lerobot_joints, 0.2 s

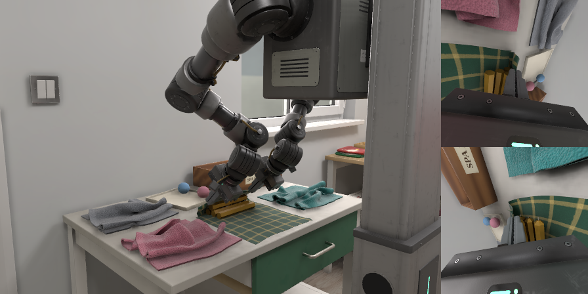R joints 66 20 -134 110 -9 -81 48, 454 -143 62, 71 2 -70, -70 -2 -71, 2. L joints 67 -9 -134 96 -83 -67 131, 449 59 62, 70 2 -71, 71 2 70, 2. Torso joints 867. Base. Camera -420 796 410, 74 -66 -15, -67 -74 0
{"right_j1.pos": 66.1, "right_j2.pos": 20.1, "right_j3.pos": -133.6, "right_j4.pos": 110.0, "right_j5.pos": -8.9, "right_j6.pos": -80.8, "right_j7.pos": 48.0, "right_grip.pos": 2, "left_j1.pos": 67.4, "left_j2.pos": -9.3, "left_j3.pos": -133.7, "left_j4.pos": 96.4, "left_j5.pos": -83.4, "left_j6.pos": -66.7, "left_j7.pos": 131.2, "left_grip.pos": 1, "t1.pos": 867.4, "forward.pos": 0.0, "left.pos": 0.0, "turn_left.pos": 0.0}

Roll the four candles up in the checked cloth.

{"right_j1.pos": 66.2, "right_j2.pos": 18.4, "right_j3.pos": -136.3, "right_j4.pos": 109.6, "right_j5.pos": -7.6, "right_j6.pos": -81.9, "right_j7.pos": 49.5, "right_grip.pos": 4, "left_j1.pos": 66.9, "left_j2.pos": -10.1, "left_j3.pos": -135.1, "left_j4.pos": 95.9, "left_j5.pos": -83.3, "left_j6.pos": -67.2, "left_j7.pos": 132.8, "left_grip.pos": 0, "t1.pos": 868.6, "forward.pos": 0.0, "left.pos": 0.0, "turn_left.pos": 0.0}
